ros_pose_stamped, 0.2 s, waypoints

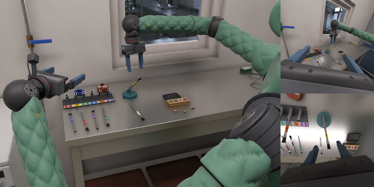R 736 -141 178, -13 5 -99, -35 -94 0, 60. L 703 307 299, 27 -96 -7, -96 -26 -8, 110. Camera 41 836 618, 51 -74 -44, -83 -56 0
right_pose: {position: {x: 0.7360, y: -0.1409, z: 0.1782}, orientation: {x: -0.982, y: 0.177, z: 0.069, w: 0.011}}
right_gripper: {position: 0.0600}
left_pose: {position: {x: 0.7027, y: 0.3073, z: 0.2989}, orientation: {x: 0.564, y: -0.466, z: 0.559, w: 0.391}}
left_gripper: {position: 0.1100}

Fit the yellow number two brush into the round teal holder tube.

right_pose: {position: {x: 0.7298, y: -0.1382, z: 0.1951}, orientation: {x: -0.984, y: 0.177, z: -0.007, w: 0.000}}
right_gripper: {position: 0.0640}
left_pose: {position: {x: 0.7027, y: 0.3075, z: 0.2988}, orientation: {x: 0.564, y: -0.466, z: 0.559, w: 0.391}}
